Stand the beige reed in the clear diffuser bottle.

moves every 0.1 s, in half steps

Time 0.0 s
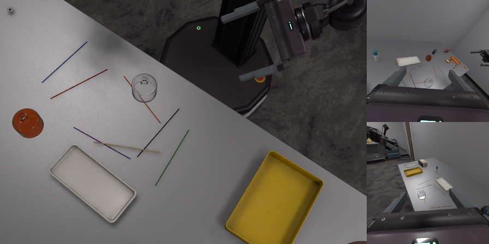C568 R438667422543537418413493451110e440657547 L526662355410540483470471591110e637677404

R502498504 L501498502500500500488
L494512497498502496500
L483534489496506493477
L470556478496512488500
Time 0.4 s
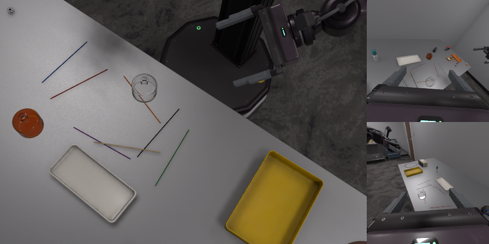C568 R438667422543537418413493451110e440657547 L523668353411543485472474592105e637675401

L462572471493514483465
L458582468492516481500
L456584469492516481480
L466568475493512483500
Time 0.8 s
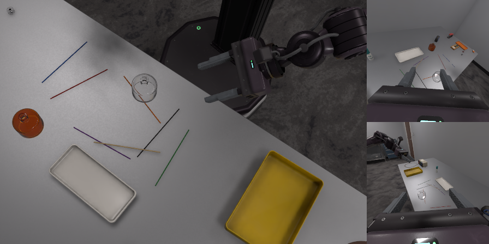C568 R438667421543537418413493451110e440657547 L514683346415553493480481596063e636663387

L478546484494508489500
L485532490496506493500e489448463
L486528491496506493500
L485528492497506495500e481438460
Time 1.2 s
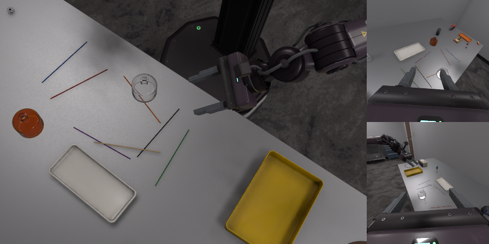C568 R438667422543537418413493451110e440657547 L509692343419559496484485598063e634651378

R501500502 L486528491497506495489e479448466
L493526488497504495500e480474475
L494524489497504495500e481516485
L493524495499504494500e476548490
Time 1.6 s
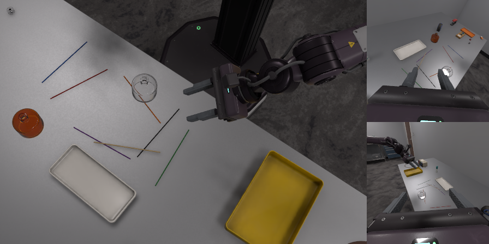C568 R438667421543537418413493451110e440657547 L506699340422562498487488598052e630646372

L489524497499504494500
L489524497497504495500
L489524497497506495500
L489528492496506493488
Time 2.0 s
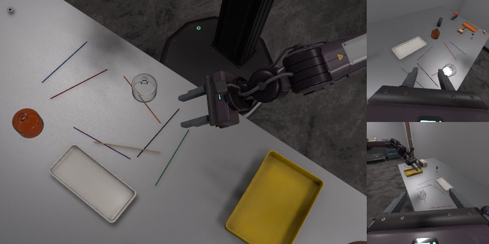C568 R438667422543537418413493451110e440657547 L503705339425566500491490599045e624656371

L478552484496510488500
L465576478493514483488
L457586475492516481500
L460588476491516480500
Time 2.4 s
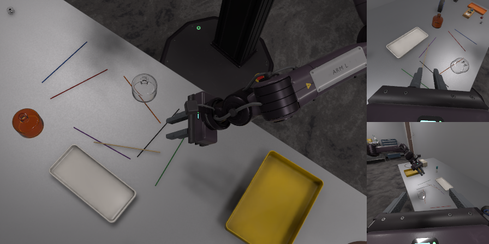C568 R438667421543537418413493451110e440657547 L495722333434575504501495600028e609668367

L465588480491516480500
L467586486492516481500
L475572491493512483500
L483556493493508488500
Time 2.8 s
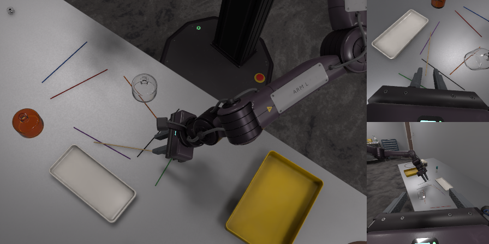C568 R438667422543537418413493451110e440657548 L488739330445583507511499599028e591673363

L492538498496506493500
L497524499497504495500
L500510500
L501504502
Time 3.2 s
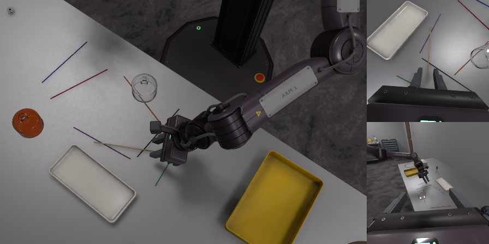C568 R438667422543537418413493451110e440657548 L487744329448585507514500599028e586674363

hold
hold
L501498502
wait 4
L504496503
hold
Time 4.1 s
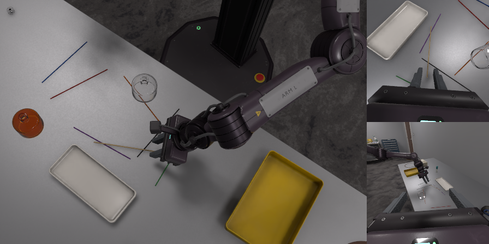C568 R438667422543537418413493451110e440657547 L487744330448585507514500599028e586674363

hold
hold
L496512502
L492524502
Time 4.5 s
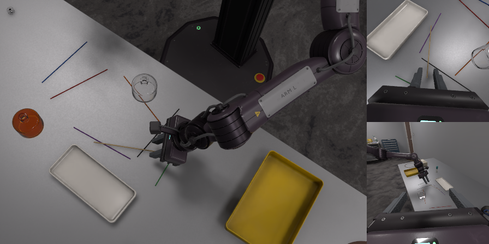C568 R438667422543537418413493451110e440657547 L487745330448585507514500599028e586674363

L494524501
L497516499500500500500
L501508502
hold
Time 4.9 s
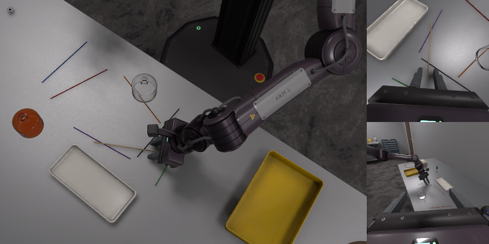C568 R438667422543537418413493451110e440657547 L486750330448585507514500599028e584675364

hold
hold
L503500501500500500472
hold
L501498502
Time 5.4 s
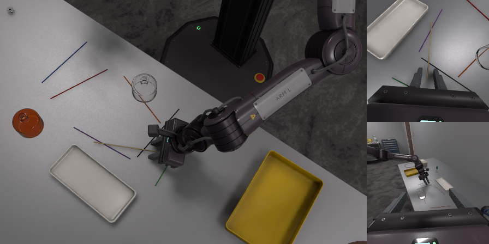C568 R438667422543537418413493451110e440657548 L486750330448585507514500599028e584675364

hold
hold
hold
hold
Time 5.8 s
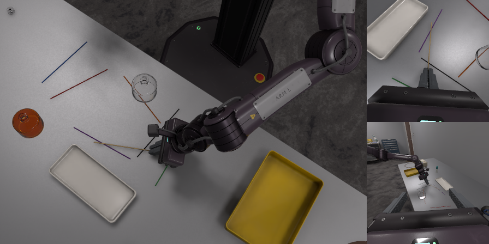C568 R438667422543537418413493451110e440657548 L486750330448585507514500599002e584675364

hold
L503484501
L503464501502498499500
L502440504507494501500
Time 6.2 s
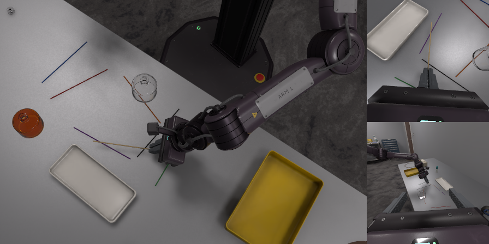C568 R438667422543537418413493451110e440657547 L486745330448585508513499599002e584674363

L499424507515488503500
L500416509520486503500
L499414512520486503500e499488494
L500416516518486504500
